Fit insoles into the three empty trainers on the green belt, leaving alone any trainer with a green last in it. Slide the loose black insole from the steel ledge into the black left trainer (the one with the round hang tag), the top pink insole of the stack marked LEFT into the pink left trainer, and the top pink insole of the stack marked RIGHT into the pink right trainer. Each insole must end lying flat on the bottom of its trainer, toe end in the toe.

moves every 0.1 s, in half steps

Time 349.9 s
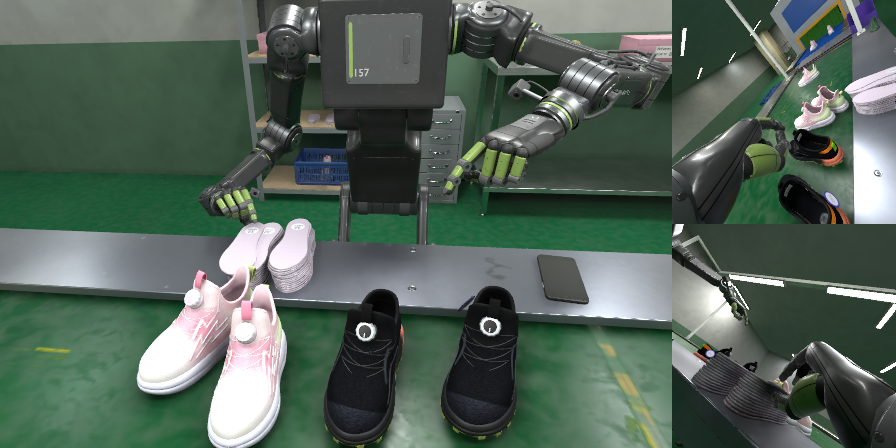C527 R448611468549537421520407468007t515531624i516563625m506543575r490540566l478539559e457591568 L551570405470594484584534543000t533422595i529390622m505460564r490462559l478462554e640543473

Ri500496500
Rt500503500i500496500
Rt500503500i501496500
Rt500504500i501496500
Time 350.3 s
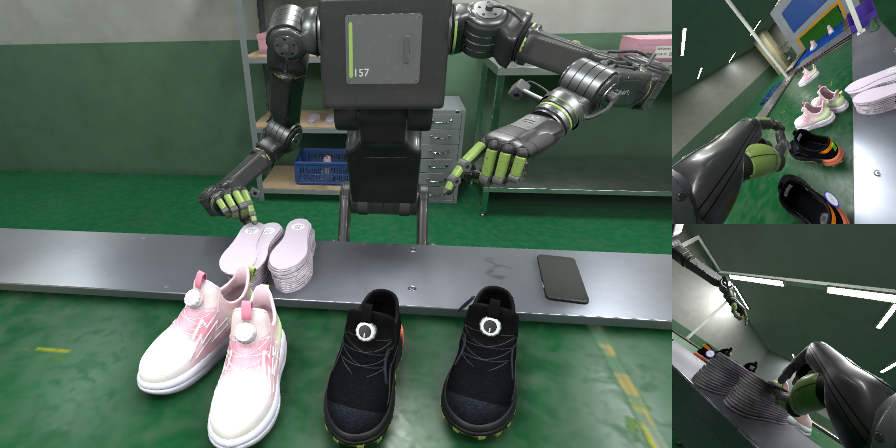C527 R448611468549537421520407468002t515534624i516559625m506543575r490540566l478539559e457591568 L551570405470594484584534543000t533422595i529390622m505460564r490462559l478462554e640543473

Ri501496500
Rt500504500i500496500
Rt500504500i500495500
Rt500502499i500497499m500500499
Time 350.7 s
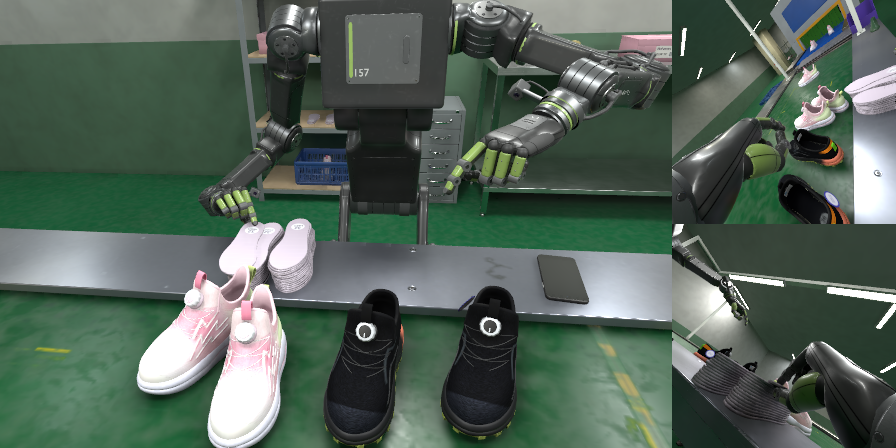C527 R448611468549537421520407468000t515537625i516555626m506543575r490540566l478539559e457591568 L551570405470594484584534543000t533422595i529390622m505460564r490462559l478462554e640543473

Rt500506498i501493497m500500498r500500498l501500499
Rt501510496i502490495m500500497r500500497l501500497
Rt501511496m500500497
Ri502490496m500500497r500500497l501500497
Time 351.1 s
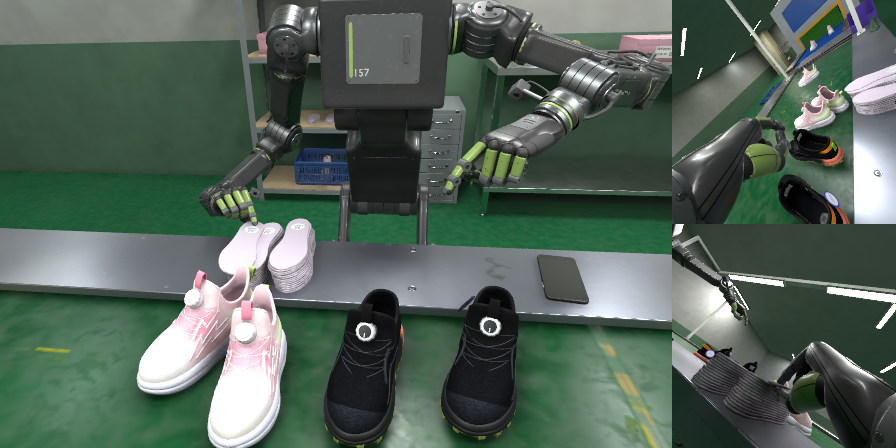C527 R448611468549537421520407468000t515539624i517554625m506543571r490540563l479539557e457591568 L551570405470594484584534543000t533422595i529390622m505460564r490462559l478462554e640543473

Rm500500497r500500497l501500498
Rm500500497l501500498
Rm500500497r500500497l500500498
R499498503
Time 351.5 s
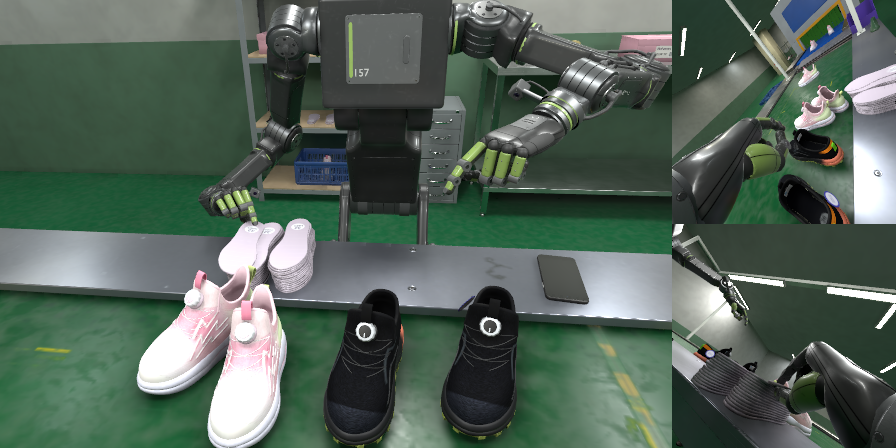C527 R448611468549537421520407468000t515539624i517554625m506544568r490540560l479539554e457591568 L551570405470594484584534543000t533422595i529390622m505460564r490462559l478462554e640543473

R501498513500498500500m500500497r500501497l500500498
R502496522
R504494526500498500500
R505494527500498500500m500501498r499501499l500501499
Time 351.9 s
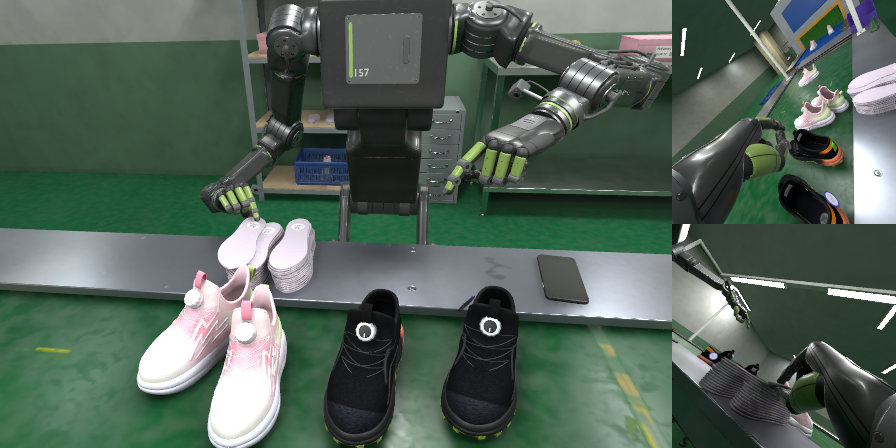C527 R448611473550537422520407469000t515539623i517554625m507544565r490541557l479539553e458589570 L551570405470594484584534543000t533422595i529390622m505460564r490462559l478462554e640543473

R508496528500496500500
R509498530500494500500
R511500529m500501498r500501499l500501499
R512500526500496500500
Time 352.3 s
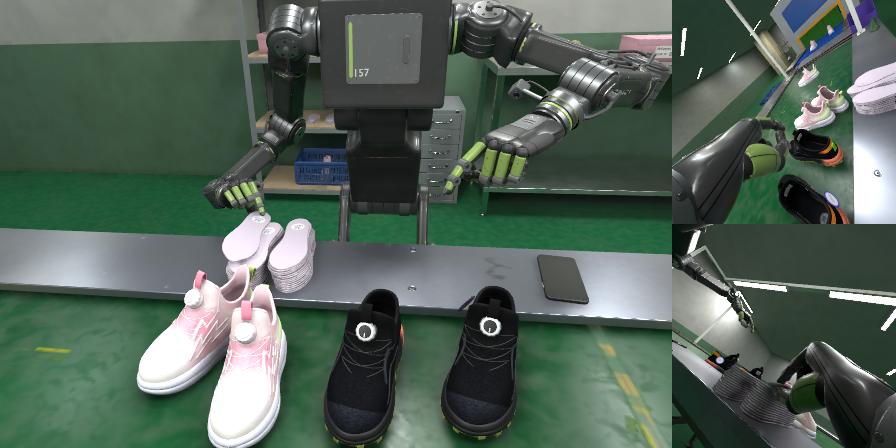C527 R451611479552537423521407469000t515539623i517554625m507545563r490542557l478541552e459587574 L550570405470594484584534543000t533422595i529390622m505460564r490462559l478462554e640543473

R507498519
R502498506
hold
hold
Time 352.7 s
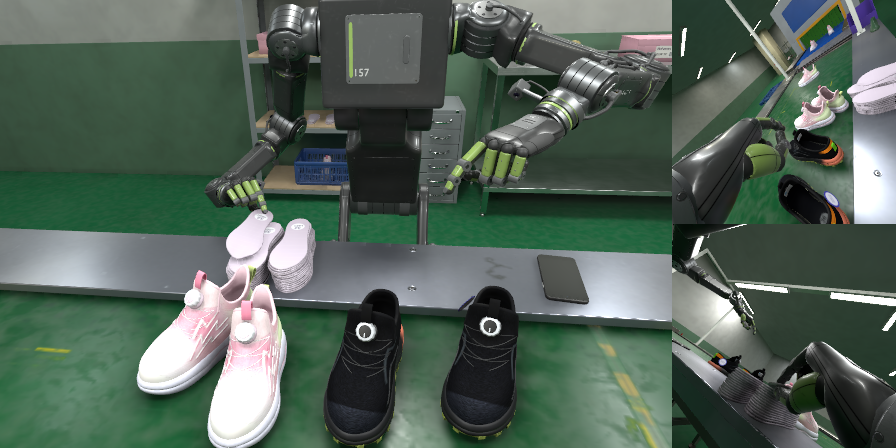C527 R451610481553537424522407469000t515539623i517554625m507546562r490542556l478541551e460587575 L551570405470594484584534543000t533422595i529390622m505460564r490462559l478462554e640543473

R499496503487500491500
R500492504475500483500
R500490504470500479500e507520470
R502490506471498480500
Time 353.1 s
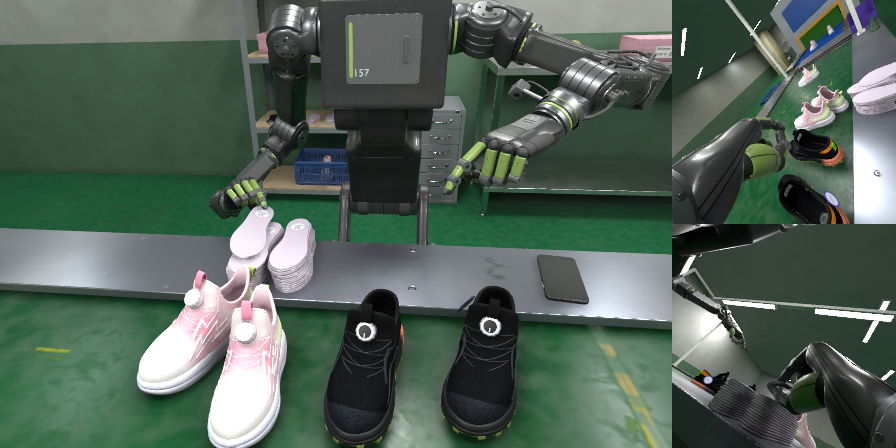C527 R452608482557517419510401487000t515540623i517554625m507546562r490542556l478541551e462590571 L551570405470594484584534543000t533422595i529390622m505460564r490462559l478462554e640543473

R501492509478494483500
R503496512485490488500
R504496514489488490500
R503496512490488492500
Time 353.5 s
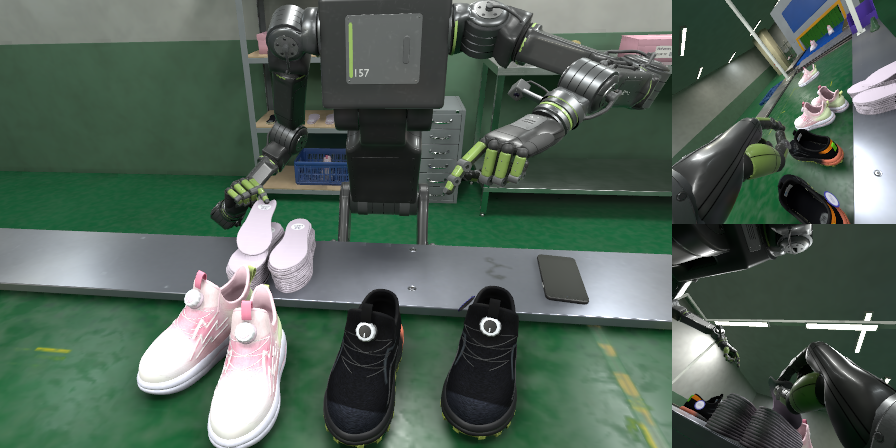C527 R453607484563502422501400498000t515540623i517554625m507546562r490542556l478541551e461592567 L551570405470594484584534543000t533422595i529390622m505460564r490462559l478462554e640543473

R501498509
hold
Rt502508498i501489496r500501499l500501500
hold
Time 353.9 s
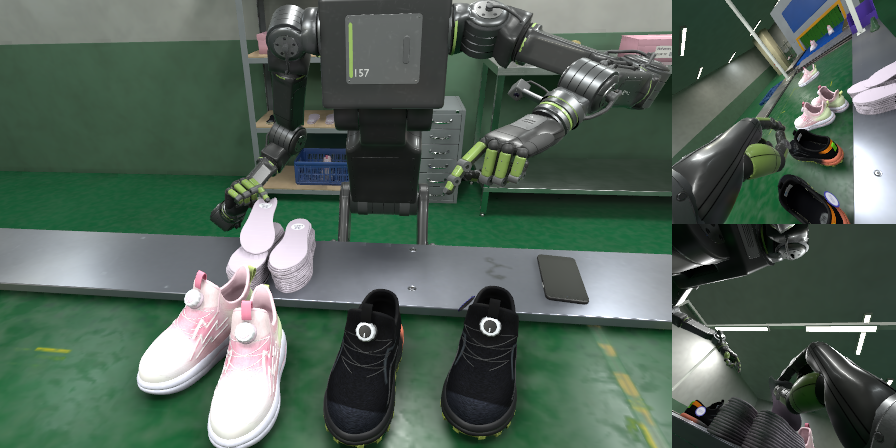C527 R453607485564500424500400500000t515540623i516554625m507545562r490542556l478542551e460592566 L551570405470594484584534543000t533422595i529390622m505460564r490462559l478462554e640543473

R498500501500498500500
R496500509500494500500
R493498519500490500500
R492498524500486500500
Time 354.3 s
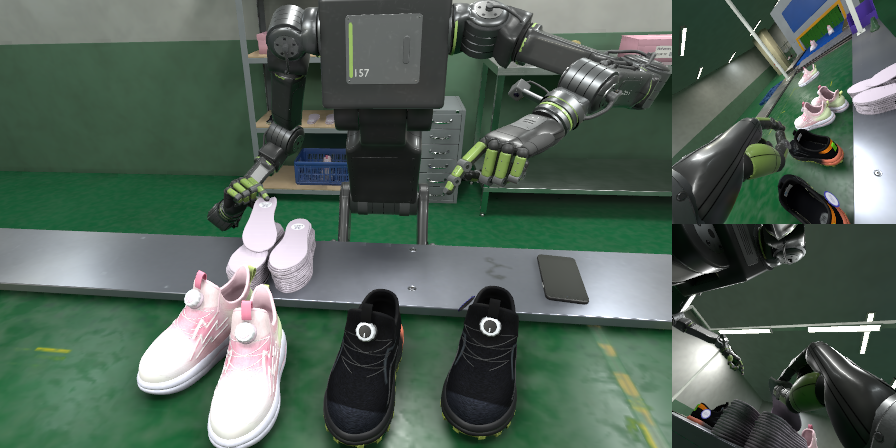C527 R452607488568500427500400500000t516540624i516554625m507545562r490543556l478542551e458592566 L551570405470594484584534543000t533422595i529390622m505460564r490462559l478462554e640543473

R492498524500486500500
R495498515
hold
hold
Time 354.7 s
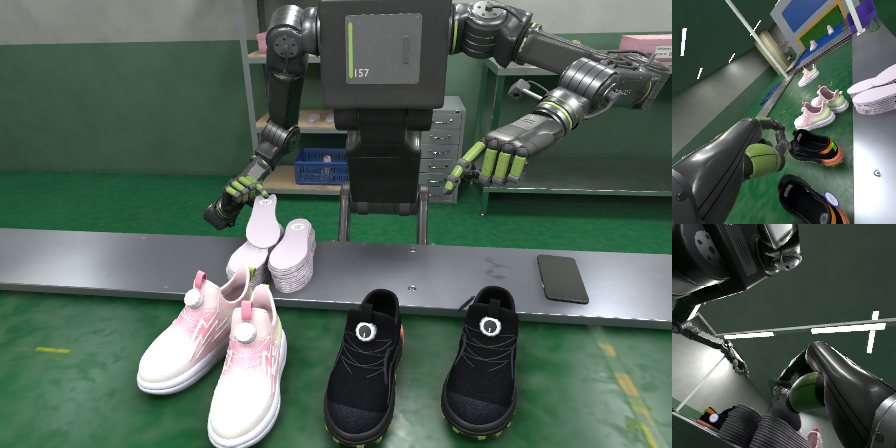C527 R451606490572500430500400500000t516540624i516554625m507545562r490543556l478542551e456591566 L550570405470594484584534543000t533422595i529390622m505460564r490462559l478462554e640543473

hold
R500506500504498502500
R500512500506498506500
R498514501508500509500
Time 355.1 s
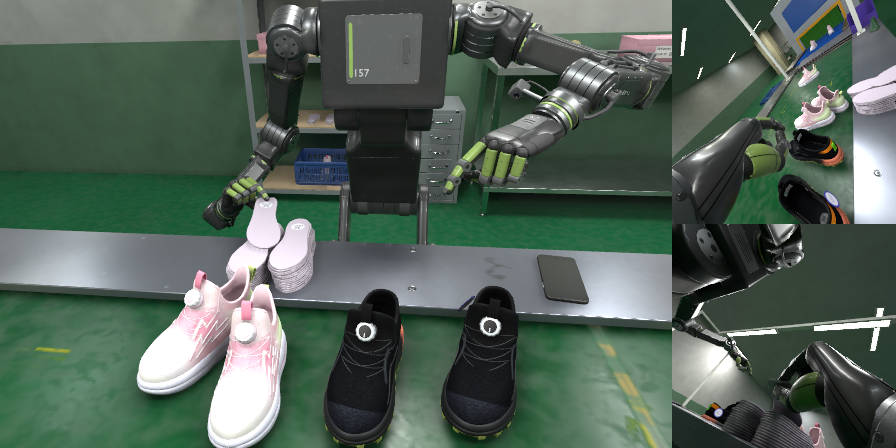C527 R452608490572505431503400497000t516540624i516554625m507545562r490543556l478542551e455591566 L551570405470594484584534543000t533422595i529390622m505460564r490462559l478462554e640543473

R499514503508502509500
R501514502508500509500
R500512500508500509500
R500506500506500506500
